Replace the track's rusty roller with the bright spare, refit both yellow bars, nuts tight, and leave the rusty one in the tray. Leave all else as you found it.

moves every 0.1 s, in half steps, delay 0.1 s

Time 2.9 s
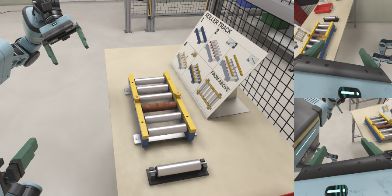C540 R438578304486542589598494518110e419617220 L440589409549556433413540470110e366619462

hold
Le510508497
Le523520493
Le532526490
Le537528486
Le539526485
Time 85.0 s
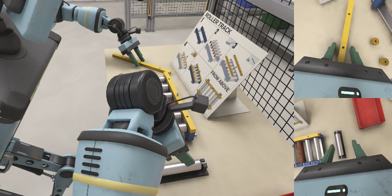C540 R527600320552585511521500402055e480590249 L498639484557577471454500411045e392583505

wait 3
L499480498500502500500
L499456498500506500500
L500430500500510500500
L499414498500516500500
L504410486500520500500
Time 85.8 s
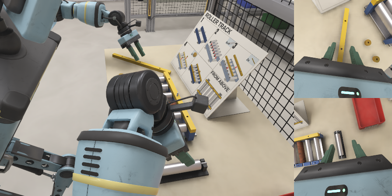C540 R527600320552585511521500402055e479590249 L498628483555577468449500414045e392582505

L511420469500524500500
L524444444500526500500
L534468422500526500500
L542488407500524500500e575510497
L546496401497524499500e583506490
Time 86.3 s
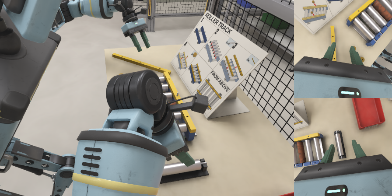C540 R527600320552585511521500402055e480590249 L504612470546577457431500427045e402584505

L547500397497524499500e587506485
L547502397500524500500
L547500397500526500500
L546500395500526500500
L547500397500524500500
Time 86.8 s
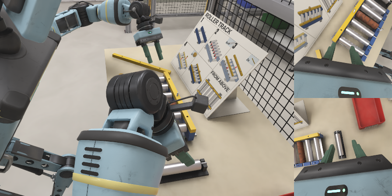C540 R527600320552585511521500402055e479590249 L517612442535577446416500445045e426586500

L547498397499524498500
L547500397499524498500e587500445
L545500399500524500500
L543502404500524500500
L540510414499522498500
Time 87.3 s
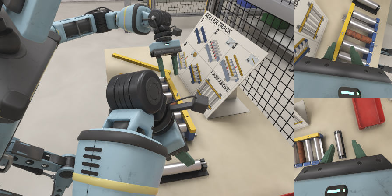C540 R527600320552585511521500402055e479589249 L530612415522577440406500466045e451588486

L529516434499518498500
L518518457500514500500
L508512480
L503504495499502498500
hold
